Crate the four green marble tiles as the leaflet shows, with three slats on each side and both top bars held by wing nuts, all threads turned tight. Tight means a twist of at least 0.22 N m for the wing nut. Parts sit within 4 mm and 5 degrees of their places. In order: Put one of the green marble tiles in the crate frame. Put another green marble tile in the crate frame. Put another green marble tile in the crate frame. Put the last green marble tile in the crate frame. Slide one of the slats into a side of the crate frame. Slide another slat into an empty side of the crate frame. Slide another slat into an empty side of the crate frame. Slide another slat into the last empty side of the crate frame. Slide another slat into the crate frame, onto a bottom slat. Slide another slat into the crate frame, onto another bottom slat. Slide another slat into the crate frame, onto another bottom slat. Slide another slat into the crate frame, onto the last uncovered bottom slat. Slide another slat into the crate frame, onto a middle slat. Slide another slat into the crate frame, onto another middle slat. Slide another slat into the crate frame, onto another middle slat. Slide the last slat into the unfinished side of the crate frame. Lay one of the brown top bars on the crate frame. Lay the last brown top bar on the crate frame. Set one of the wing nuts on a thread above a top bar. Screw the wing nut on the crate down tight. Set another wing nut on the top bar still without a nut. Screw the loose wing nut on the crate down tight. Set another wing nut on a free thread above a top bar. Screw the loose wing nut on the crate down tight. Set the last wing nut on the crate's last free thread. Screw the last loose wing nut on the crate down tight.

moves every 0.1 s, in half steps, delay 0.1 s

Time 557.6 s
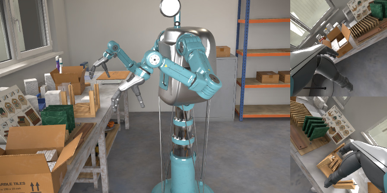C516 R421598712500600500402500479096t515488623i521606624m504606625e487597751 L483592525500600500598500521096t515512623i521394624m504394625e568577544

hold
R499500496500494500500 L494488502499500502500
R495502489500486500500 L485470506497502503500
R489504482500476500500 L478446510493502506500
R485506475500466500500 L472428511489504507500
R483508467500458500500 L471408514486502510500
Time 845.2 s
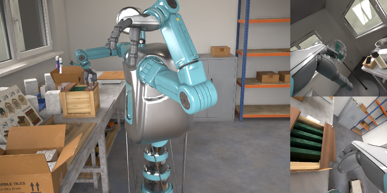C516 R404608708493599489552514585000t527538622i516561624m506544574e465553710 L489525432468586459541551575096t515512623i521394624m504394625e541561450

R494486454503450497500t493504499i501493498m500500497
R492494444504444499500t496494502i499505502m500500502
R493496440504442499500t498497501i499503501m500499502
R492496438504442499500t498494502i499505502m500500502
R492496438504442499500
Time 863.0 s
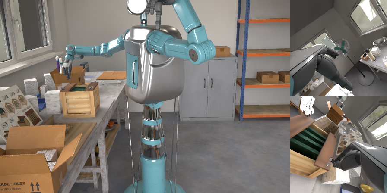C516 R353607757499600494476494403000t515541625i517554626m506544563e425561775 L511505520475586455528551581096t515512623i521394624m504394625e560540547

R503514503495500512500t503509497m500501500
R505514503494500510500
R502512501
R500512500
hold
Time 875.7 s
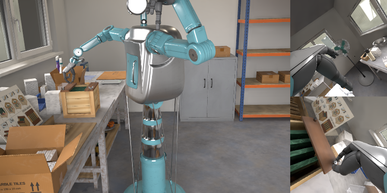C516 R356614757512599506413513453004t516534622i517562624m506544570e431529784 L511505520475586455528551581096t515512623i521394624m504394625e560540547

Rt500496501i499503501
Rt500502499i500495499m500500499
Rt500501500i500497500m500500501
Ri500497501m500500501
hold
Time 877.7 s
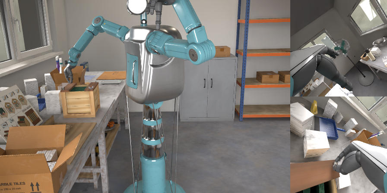C516 R356614757508599489440514579004t511533624i516559625m507544567e416514765 L511505520475586455528551581096t515512623i521394624m504394625e560540547

R502500499500586500500
R504502499500560500500t506502500i499500500m500500501
R504502499500534500500t507501500m500500502
Ri499501500m500500502
Rt508500501m500500502
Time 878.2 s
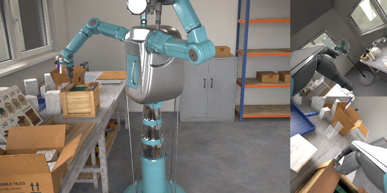C516 R356614758501599486492514599004t507533623i517559625m507544569e411516759 L511505520475586455528551581096t515512623i521394624m504394625e560540547

Rm500500502
R502500499
R502500499499486498500
R500500500499444498500t508499500i499502500m500500502
R500494500500418500500t507497501i498503501e530480538
R499478498500442500500t506497501i499504501m500500502
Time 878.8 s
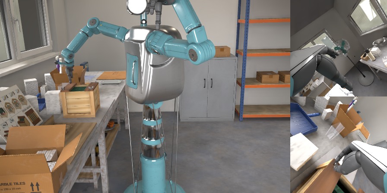C516 R356614758505599487468514594005t511532624i516560625m507544572e414514763 L511505520475586455528551581096t515512623i521394624m504394625e560540547

R499462496500472500500t504495501i499506501m500500502
R500454492502478501500t501490500i499511500
R503452487502466501500t500488500i499513500
R503450479502456501500i500509500
R505448472503450503500
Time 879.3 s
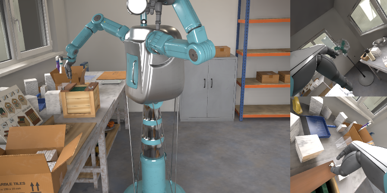C516 R357604756508599490438512578024t515520625i515574626m507544574e421508769 L511505520475586455528551581096t515512623i521394624m504394625e560540547

R506446467503446503500
R505444464503444503500e538472519
R506442461503446505500e537472515
R507432457503454505500e536468509
R508414444502474508500e530456494
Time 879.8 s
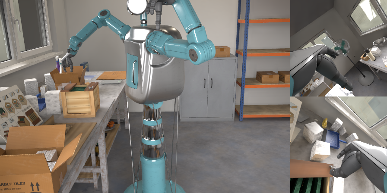C516 R358589747506600497409507541028t515518625i515576626m507544574e431501773 L511505520475586455528551581096t515512623i521394624m504394625e560540547

R511398433502490508500
R512392429504498507500
R513394431503500505500
R510402435501502504500e512464474
R508412444e505482486
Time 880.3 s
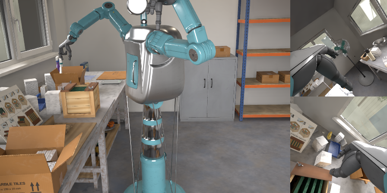C516 R361563730500600501406500533028t515518625i515576626m507544574e436488766 L511505520475586455527551581096t515512623i521394624m504394625e560540547

R507428455e498496494
R505446466e496498493
R501472481
R500492494
hold
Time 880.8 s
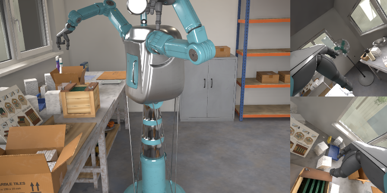C516 R362548721500600500406500534028t515518625i515576626m507544574e436487765 L511505520475586455528551581096t515512623i521394624m504394625e560540547

hold
hold
B502504502
B506513506
B511525512
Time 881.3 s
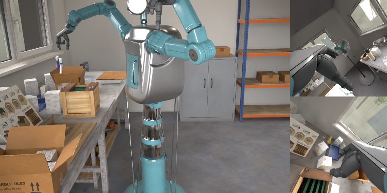C516 R362549720500600500406500533028t515518625i515576626m507544574e435487762 L511505520476585454527551581096t515512623i521394624m504394625e561540545

B515536517
B519545521
B522552524
B524556527
B524559528
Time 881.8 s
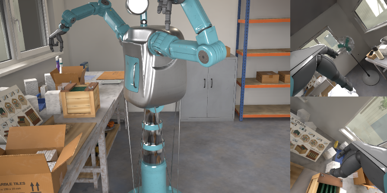C516 R359549684500600500404500526028t515518625i515576626m507544574e428487729 L523505495479586453521551583096t515512623i521394624m504394625e571540523

B524559528
B523556527
B521550524
B518543521
B515534516
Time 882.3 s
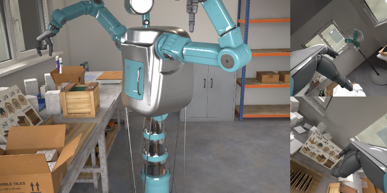C516 R359549636500600500401500517028t515518625i515576626m507544574e424487689 L541506464484586451513551585096t515512623i521394624m504394625e586540499

B510523511
B505511506
hold
hold
hold
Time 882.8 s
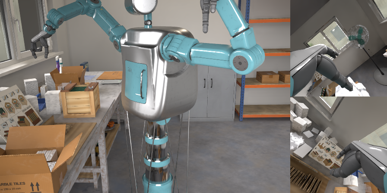C516 R360549623500600500401500514028t515518625i515576626m507544574e423487681 L547505457485586450510551585096t515512623i521394624m504394625e590540494

hold
hold
hold
hold
hold
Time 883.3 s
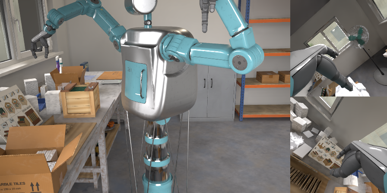C516 R360549623500600500401500514028t515518625i515576626m507544574e423487681 L547505457485586450510551585096t515512623i521394624m504394625e590540494

R499506498e498508501 L499508498e500506500
R499518498e496520501 L499518498e498518501
R500530500e494534502 L498528501e498528499
R498540501e495542503 L498538501e498538499
R500548500e494546502 L499548498e501546504
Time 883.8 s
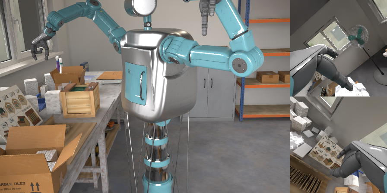C516 R360553623500600500401500514028t515518625i515576626m507544574e422493681 L547510457485586450510551585096t515512623i521394624m504394625e590546494

R500554500e492550502 L499554498e504550507
R500552500e492550502 L500552500e503548505
R498546501e494548502 L498546501e499544502
R500544500e494546502 L499542498e498542499
R499540498e494546502 L499540498e496540499
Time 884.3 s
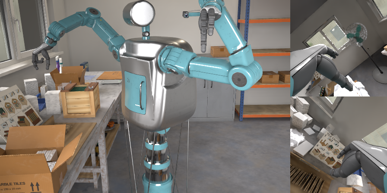C516 R360566623500600500401500514028t515518625i515576626m507544574e420505682 L546523457485586450510551585096t515512623i521394624m504394625e590559495

R499540498e494546502 L500542500e496540499
R500540500e494546502 L500540500e495540497
R500544500e495546503 L500542500e498542501
R500542500e494546502 L500540500e496540501
R500542500e494546502 L500542500e496542501
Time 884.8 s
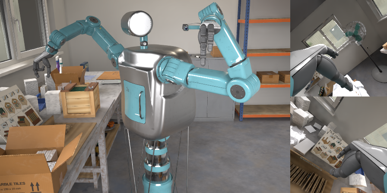C516 R360578622500600500401500514028t515518625i515576626m507544574e419517683 L546534456485586450510551585096t515512623i521394624m504394625e589570495

R500538500e494546502 L500540500502500499500e495540497
R500540500501500498500e494546502 L500540500e496540499
R500542500e495548503 L500542500e496544501
R500544500500500500500e495550503 L500544500e496546501
R501544502e495552505 L500544500e496548501
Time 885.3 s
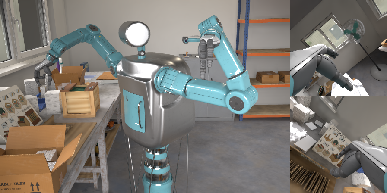C516 R360588622501600500401501514028t515518625i515576626m507544574e418530684 L546545456486586451510551586096t515512623i521394624m504394625e588581495

R501544502e493552506 L500544500e496548501
R500540500e493550506 L502542501e494546502
R500534500e497546505 L502536501e493540496
R502526501e499544504 L502526501e487532489
R502514501e501530504 L502516501500500500500e490520492
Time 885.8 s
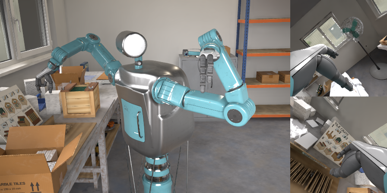C516 R360599623500600500401500514028t515518625i515576626m507544574e417543685 L547555457485586451510551586096t515512623i521394624m504394625e586592494

hold
hold
hold
R500502500500500500500
hold
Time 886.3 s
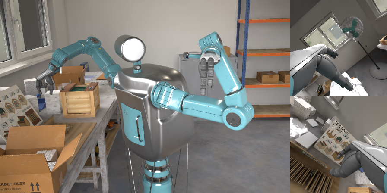C516 R360599623500600500401500514028t515518625i515576626m507544574e417544685 L547556457485586451510551586096t515512623i521394624m504394625e586593494

R500502500 L500500500
R499518498502500499500
R499538498506500500500
R497562497512500499500
R497580497514500498500
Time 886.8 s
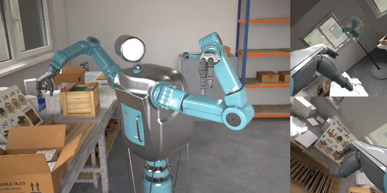C516 R360604623500600503401500514028t515518625i515576626m507544574e414544683 L547556457485586451510551586096t515512623i521394624m504394625e586593494

R497600495518500497500
R498616494520500497500
R498624492522500496500
R498626492522500496500e431532419
R498614494520500497500e435550434
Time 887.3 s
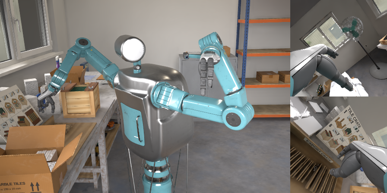C516 R360632622503598521401500514028t515518625i515576626m507544574e400547665 L547556457485586451510551586096t515512623i521394624m504394625e586593494

R499600496516498498500e445560448
R499580498510498499500e459558471
R500560500e473548484
R501534502e486530495
hold
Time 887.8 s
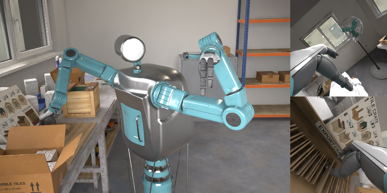C516 R359654622504595531401500513028t515518625i515576626m507544574e390559657 L547556457485586451510551586096t515512623i521394624m504394625e586593494

R500502500
hold
hold
R499516498500502500500
R499530498500504500500
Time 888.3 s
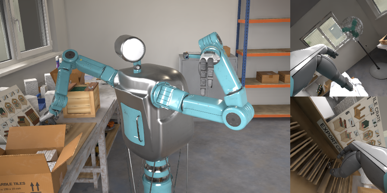C516 R359656622504595531401500514028t515518625i515576626m507544574e390560657 L547556457485586451510551586096t515512623i521394624m504394625e586593494

R499534498
R500528500
R501518502
R501510502t500505500i500496500
Rt500507500i500490500
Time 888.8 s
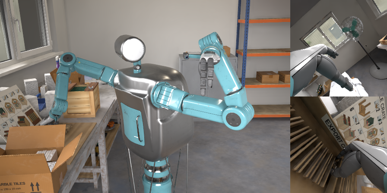C516 R359662621504595531401500515027t515519625i515576626m507544574e388564654 L547556457485586451510551586096t515512623i521394624m504394625e586593494

Ri500499500
Rt500505500
Rt500505500
R500502500t500505500
Rt500502499i500494499
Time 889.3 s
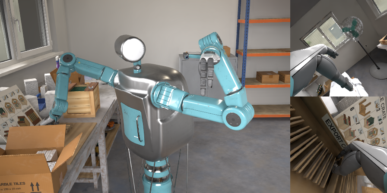C516 R359662622504595531401500515017t515528625i515575626m507544574e388564654 L547556457485586451510551586096t515512623i521394624m504394625e586593494

Rt500503499i500492499m500500497
R500496500
R502482499t501501500m500500497
R502464501t501502500i501493499m500500497
R502444506t501503499m500500497
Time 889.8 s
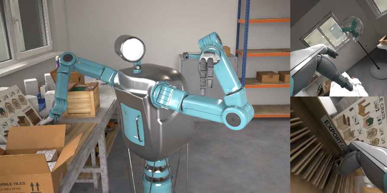C516 R359659622504595531401500515015t515528624i515573626m507544570e389562656 L547556457485586451510551586096t515512623i521394624m504394625e586593494

R501428518m500500497
R499424552494502502500t500505499m500500497
R499432583488502501500t500506499i500494499
R501448584488500501500t500507499m500500497 L501498502498500501500
R501464566492500502500t500507498e557548609 L501500502
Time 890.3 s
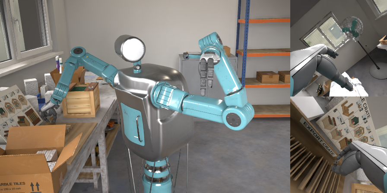C516 R359642636504597524401500515014t515528624i515571625m507544566e402560682 L547556457485586450510551585096t515512623i521394624m504394625e586593494

R499470552494500502500t501508498i501492498m500501498e550548582 L499502498
R498472548494500502500m500501498e551520559
R499466552494498502500e557470537
R499460566492500502500e575434528
R501452582490502503500
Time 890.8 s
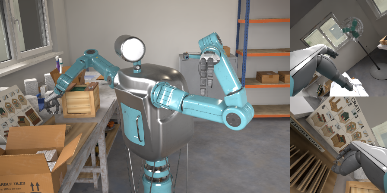C516 R359633649503598518401500514014t515529624i515571625m507545563e417559697 L547556457485585450510551585096t515512623i521394624m504394625e586593494

R504448596490502501500
R507440608
R511434615498500501500
R518430617502500501500e603476515
R524432618508502500500e595520533
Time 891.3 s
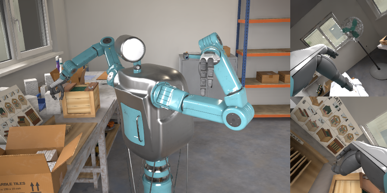C516 R362618677501599513401500515014t515529624i515571625m507545563e445545701 L547556457485585450510551585096t515512623i521394624m504394625e586593494

R531440618510500497500e584556544
R539452618510500497500e578578546
R548464620510500497500e575588541
R556478622510500497500e568596532
R562490620510500497500e562602523
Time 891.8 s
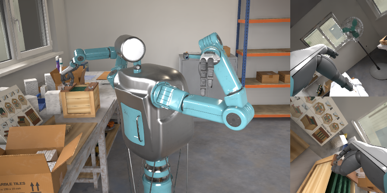C516 R373606708503598520401500515014t515529624i515571625m507545563e466565712 L547556457485585450510551585096t515512623i521394624m504394625e586593494

R568498619510500497500e550606516
R571500616510500497500t500507498i501492499e539606508
R573500613510500497500e525606502
R574498611510500497500e512602497
R573498605510500497500e500588494
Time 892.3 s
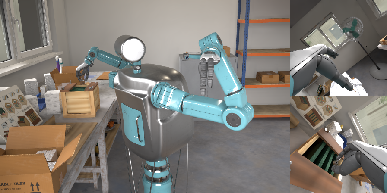C516 R391606738504596527401500514014t515529624i515570625m507545563e476593713 L547556457485586450510551585096t515512623i521394624m504394625e586593494

R566498594e486568495
R554502579506502498500e483550496
R538508558e483538496 Le500500500
R524510537e485528498
R508504516
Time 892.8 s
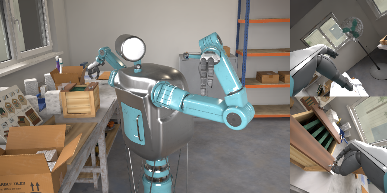C516 R404608756504595530401500515014t515528624i515570625m507545563e472607712 L547556457485585450510551585096t515512623i521394624m504394625e586593494

R502498506
hold
R500500500
hold
R501506498502500501500
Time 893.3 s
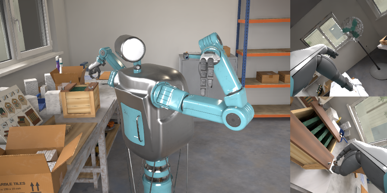C516 R404608757505595530401500515014t515528624i515570625m507545563e472607712 L547556457485585450510551585096t515512623i521394624m504394625e586593494

R503514497505500503500e502528491
R501516498505500503500e497534490
R499514498e492524494
R499510498e493516496
R500506500
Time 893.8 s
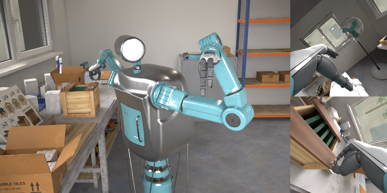C516 R404611756503594533401498515014t515528624i515570625m507545563e471613710 L547556457485585450510551585096t515512623i521394624m504394625e586593494

R500506500
R500508500
R500508500
R500506500
R500504500
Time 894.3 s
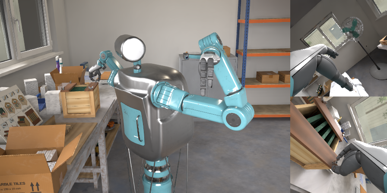C516 R404613757503594533401498515014t515528624i515570625m507545563e471614710 L547556457485585450510551585096t515512623i521394624m504394625e586593494

hold
hold
Rt500507499i501494499
Rt500503500i500497500
Rt500499500i500501500
Ri500501500
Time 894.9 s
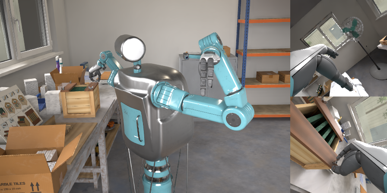C516 R404613757503594533401498515015t515528624i515571626m507545563e471614710 L547556457485585450510551585096t515512623i521394624m504394625e586593494

Rt500498500i500502500
R500500500t500498500i500502500
Rt500495500i500504500m500500501
Rt500493500m500499505
Rt501493500m500500506
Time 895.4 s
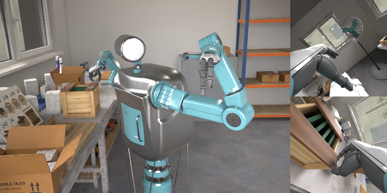C516 R404614757503594533401498515023t515522624i515576626m507544565e471614710 L547556457485585450510551585096t515512623i521394624m504394625e586593494

Rm500500506
Rt500498500m499500506
Rt500499500
R500500500500498500500m500499503
R501498498490480501500
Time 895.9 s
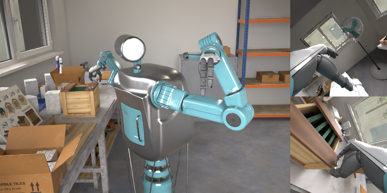C516 R404614757503594533401498514028t515518624i515576626m506544573e471614710 L547556457485585450510551585096t515512623i521394624m504394625e586593494

R501498496477458500500m500500501
R507496496470446497500
R512496499470442495500
R519496508473444492500
R521498517474448488500
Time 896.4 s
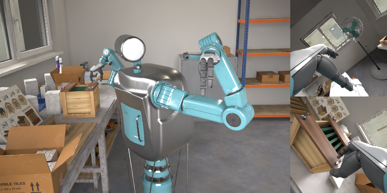C516 R407613756496599510405499470028t515518624i515576626m506544574e465603714 L547556457485585450510551585096t515512623i521394624m504394625e586593494

R519500518481460490500e460418514
R510500508490480494500
R505500503
R501500502500500500500
hold
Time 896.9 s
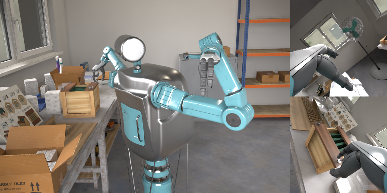C516 R409613757500600500412500453028t515518624i515576626m506544574e459592716 L547556457485585450510551585096t515512623i521394624m504394625e586593494

hold
R491500506
R483502515
R485502522e473462501
R495500528e468450498
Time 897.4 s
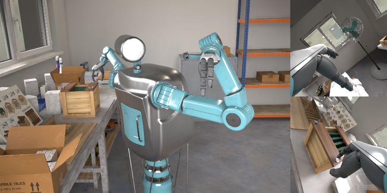C516 R407613760500600500412500453028t515518624i516577626m506544574e455588716 L547556457485585450510551585096t515512623i521394624m504394625e586593494

R506498530
R513500528
R522502519i499497499
R530502511i499496499
R532498502i500495499
